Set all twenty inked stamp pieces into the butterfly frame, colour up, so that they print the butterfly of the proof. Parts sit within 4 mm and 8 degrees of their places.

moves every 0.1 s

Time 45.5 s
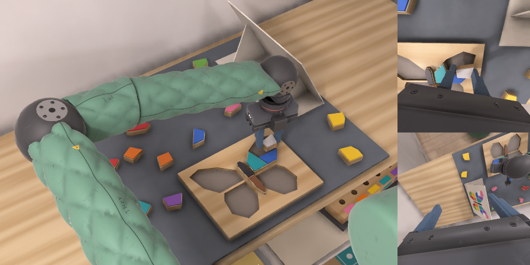C548 R588667504500600500411500454110e694608433 L541760474500600500593500536037e437677408

L500504499
L500504498
L500504498
L500503499
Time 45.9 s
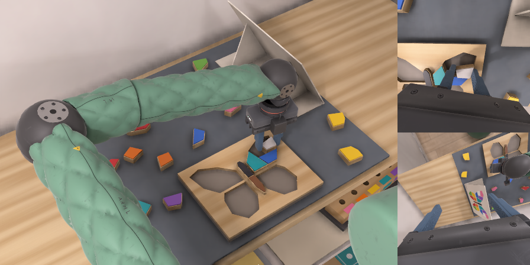C548 R588667504500600500411500454110e694608433 L541762474500600500593500536037e437679408

L500504499
L501504499
L501502498
L502500499
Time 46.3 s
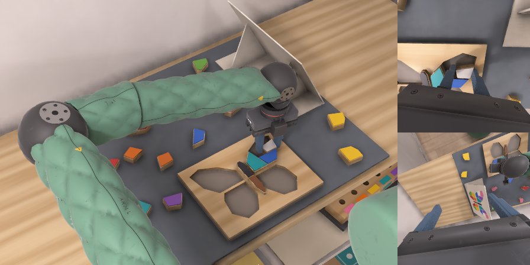C548 R588667504500600500411500454110e694608433 L542764474500600500593500536037e437680409

L501499499
hold
hold
L500499499500499500510
L500499499500499500505
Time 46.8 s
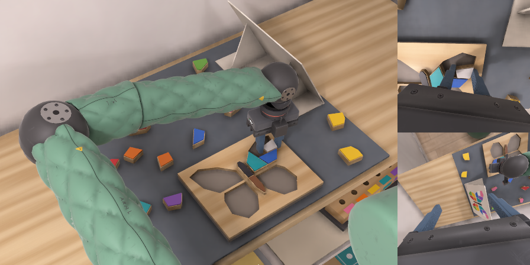C548 R588667504500600500411500454110e694608433 L542764474500600500593500537037e438680409

hold
hold
L499496498
L499491498
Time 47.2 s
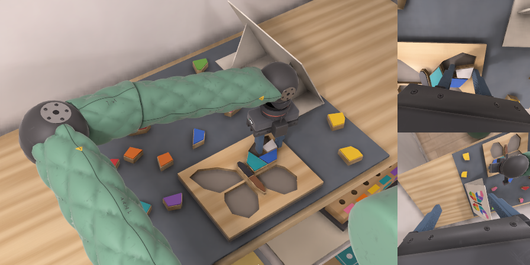C548 R588667504500600500411500454110e694608433 L542764473500600500593500537042e437680409

L497485500500502500500
L494481502500503500500e500492499
L483482507500506500515
L469487514500512500500
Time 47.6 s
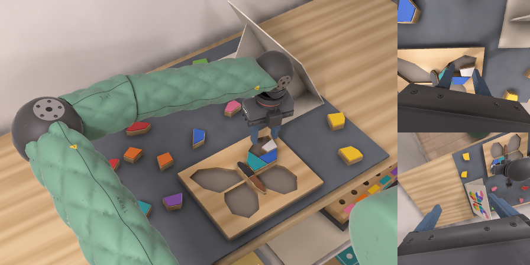C548 R588667504500600500411500454110e694608433 L537757476500600500595500530042e436676407

L454493521500517500500
L443496526500521499500
L437498529500523500500
L437499529501524500500
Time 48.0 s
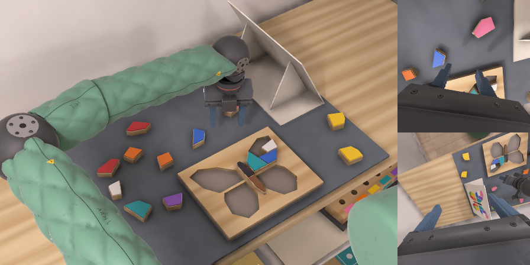C548 R588667504500600500411500454110e693608433 L513756488500600499600500500057e427678400

L439498529501524500500
L438498529500524500500e492509494
L438498529500524500500e495507496
L437499530501524500500
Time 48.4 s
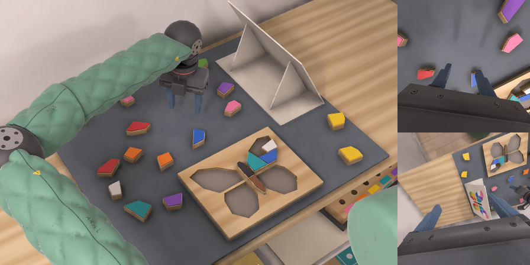C548 R588667504500600500411500454110e694608433 L488756501501600499594499466057e421680395

L437499530501524501500
L437498530501524501500
L439500529501524500500
L443503526501522500500
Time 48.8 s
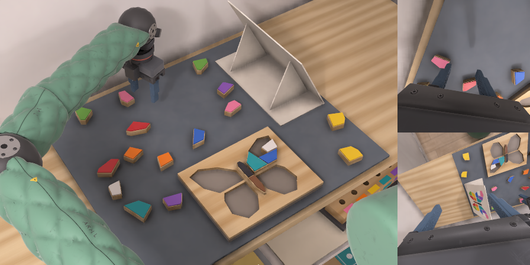C548 R588667504500600500411500454110e694608433 L465757512501600500580499439057e420684394

L454505521501518501500
L469507514500512501500
L484508508500507501500
L494507503
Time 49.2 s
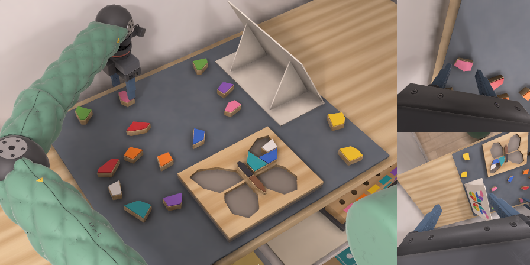C548 R588667504500600500411500454110e694608433 L450760519500600499567499425057e421688396

L499504500
L500500498501500500500
hold
hold
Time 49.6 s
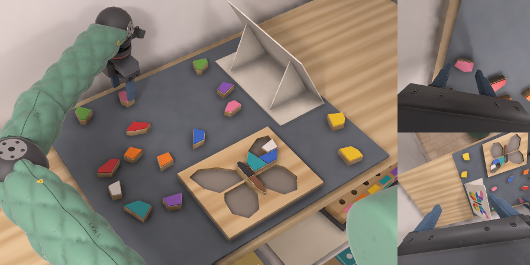C548 R588667504500600500411500454110e694608433 L450761519500600500566500425057e421689396

L500499499
hold
hold
L500499499
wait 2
L500498499
hold
L500499499
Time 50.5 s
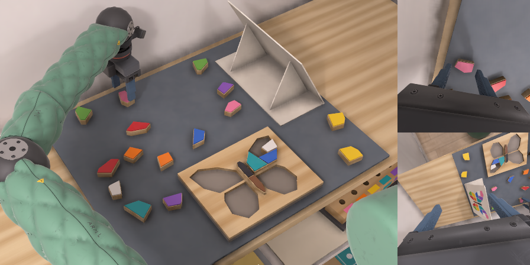C548 R588667504500600500411500454110e694608433 L450762520500600500566500425057e422689396

L500504498
L500508498
L500511498
L500510499
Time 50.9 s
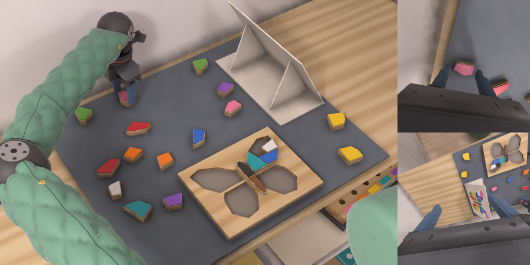C548 R588667504500600500411500454110e694608433 L450766520500600500566500425057e422691397

L500507499
L499503499500499500487
hold
L500498498500500500500
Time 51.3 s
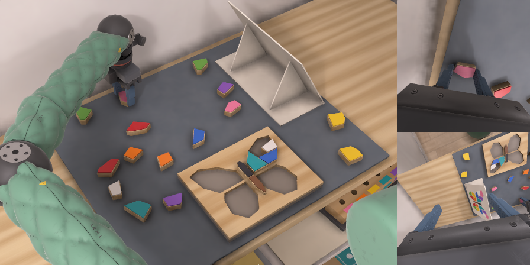C548 R588667504500600500411500454110e694608433 L450767520500600500567500425047e422692397

hold
L500497499
L499491499500500500496
L500482498
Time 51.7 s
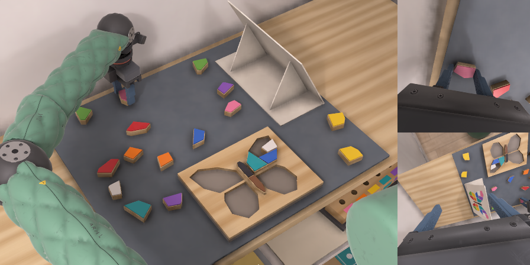C548 R588667504500600500411500454110e694608433 L450765520500600500566500425047e422691397

L504473496500502500500
L511470494500506500500
L526474487500513500500e503489502
L541483480500521500500e502491501
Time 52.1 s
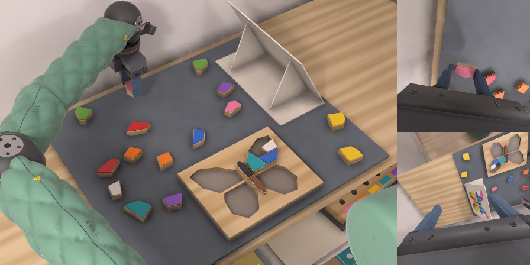C548 R588667504500600500411500454110e694608433 L458755516500600500556500417047e421685395

L555492475500528500500
L563496471500532499500
L566498469499534499500
L567499469499534500500
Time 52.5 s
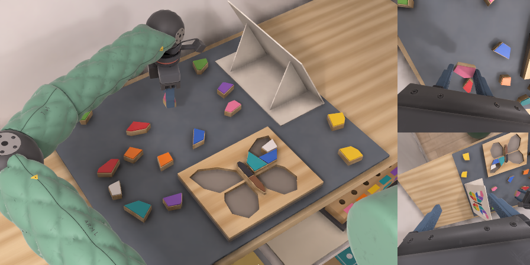C548 R588667504500600500411500454110e694608433 L484754504500600500512500401047e420683395

L568499469500534500500
L567499469500534499500
L568499468499535499500e518503517
L568499468499535500500e522502520
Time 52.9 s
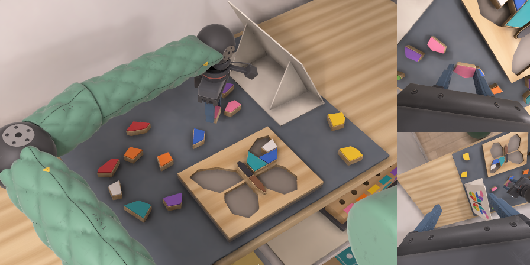C548 R588667504500600500411500454110e694608433 L512754492500600500463500407047e425683399

L567498469500534500500e524502521
L562499471500532499500e525503521
L549501477500526499500e522504518
L533504484500517499500e517508514
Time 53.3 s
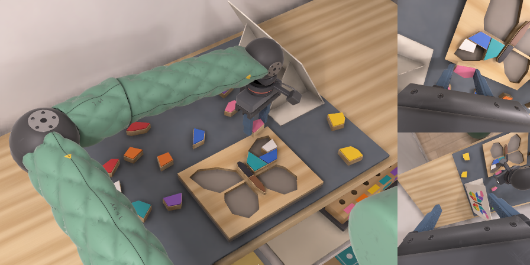C548 R588667504500600500411500454110e694608433 L536754481500600500428500430047e434682406

L518507490500509499500e512510510
L505508496500503500500e507510506
L500507499
L500505499500500500500
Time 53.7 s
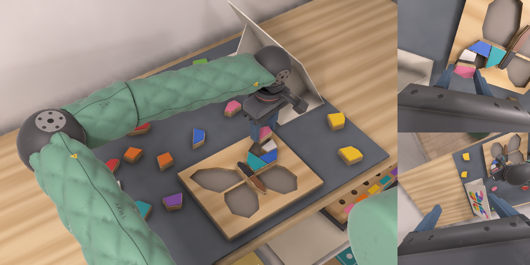C548 R588667504500600500411500454110e693608433 L538758480500600500425500434047e436684408

L500502499
hold
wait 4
L499498498
hold
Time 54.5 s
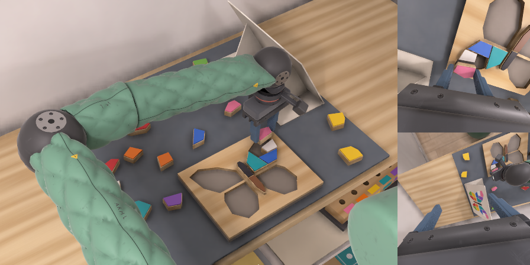C548 R588667504500600500411500454110e693608433 L538759480500600500425500434047e436684408

hold
hold
L500499499
L500501498
L500503498
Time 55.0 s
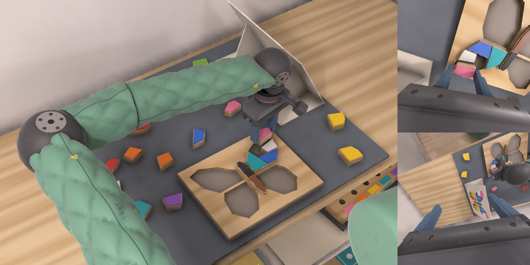C548 R588667504500600500411500454110e694608433 L538759479500600500425500434047e436685408

L500503498
L501503498
L501504497
L501504497
